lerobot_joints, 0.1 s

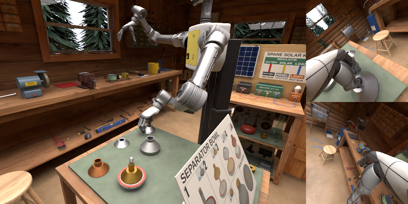R joints 63 74 -20 109 -105 99 -139, 565 -301 569, 1 0 -100, 100 0 1, 104, tips 9 -10 133, 25 112 135, 7 113 135, -11 113 131. L joints 32 43 -93 115 -6 -97 128, 455 200 37, 11 6 -99, -84 -52 -12, 24, tips 15 -30 134, 25 -70 135, 6 -70 135, -11 -71 131. Torso joints 883. Base. Camera 521 1078 525, -12 -94 -33, -99 12 2
{"right_j1.pos": 62.5, "right_j2.pos": 73.5, "right_j3.pos": -20.1, "right_j4.pos": 108.7, "right_j5.pos": -105.4, "right_j6.pos": 99.3, "right_j7.pos": -139.1, "right_grip.pos": 100, "right_thumb_x.pos": 8.8, "right_thumb_y.pos": -10.0, "right_thumb_z.pos": 133.1, "right_index_x.pos": 24.9, "right_index_y.pos": 112.2, "right_index_z.pos": 134.9, "right_middle_x.pos": 6.5, "right_middle_y.pos": 112.7, "right_middle_z.pos": 135.3, "right_ring_x.pos": -11.4, "right_ring_y.pos": 113.1, "right_ring_z.pos": 131.3, "left_j1.pos": 32.4, "left_j2.pos": 43.4, "left_j3.pos": -93.0, "left_j4.pos": 115.2, "left_j5.pos": -5.7, "left_j6.pos": -96.9, "left_j7.pos": 127.9, "left_grip.pos": 24, "left_thumb_x.pos": 15.1, "left_thumb_y.pos": -29.6, "left_thumb_z.pos": 133.8, "left_index_x.pos": 24.6, "left_index_y.pos": -70.1, "left_index_z.pos": 135.1, "left_middle_x.pos": 6.2, "left_middle_y.pos": -70.5, "left_middle_z.pos": 135.1, "left_ring_x.pos": -11.2, "left_ring_y.pos": -70.7, "left_ring_z.pos": 131.5, "t1.pos": 883.0, "forward.pos": 0.0, "left.pos": 0.0, "turn_left.pos": 0.0}

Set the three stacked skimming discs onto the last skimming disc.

{"right_j1.pos": 62.5, "right_j2.pos": 73.5, "right_j3.pos": -20.1, "right_j4.pos": 108.7, "right_j5.pos": -105.4, "right_j6.pos": 99.3, "right_j7.pos": -139.1, "right_grip.pos": 100, "right_thumb_x.pos": 8.8, "right_thumb_y.pos": -9.9, "right_thumb_z.pos": 133.1, "right_index_x.pos": 24.9, "right_index_y.pos": 112.2, "right_index_z.pos": 134.9, "right_middle_x.pos": 6.5, "right_middle_y.pos": 112.7, "right_middle_z.pos": 135.4, "right_ring_x.pos": -11.4, "right_ring_y.pos": 113.0, "right_ring_z.pos": 131.4, "left_j1.pos": 32.4, "left_j2.pos": 43.4, "left_j3.pos": -93.0, "left_j4.pos": 115.2, "left_j5.pos": -5.7, "left_j6.pos": -97.0, "left_j7.pos": 127.9, "left_grip.pos": 23, "left_thumb_x.pos": 14.9, "left_thumb_y.pos": -30.0, "left_thumb_z.pos": 133.8, "left_index_x.pos": 24.6, "left_index_y.pos": -70.0, "left_index_z.pos": 135.1, "left_middle_x.pos": 6.2, "left_middle_y.pos": -70.7, "left_middle_z.pos": 135.2, "left_ring_x.pos": -11.2, "left_ring_y.pos": -70.8, "left_ring_z.pos": 131.4, "t1.pos": 883.0, "forward.pos": 0.0, "left.pos": 0.0, "turn_left.pos": 0.0}
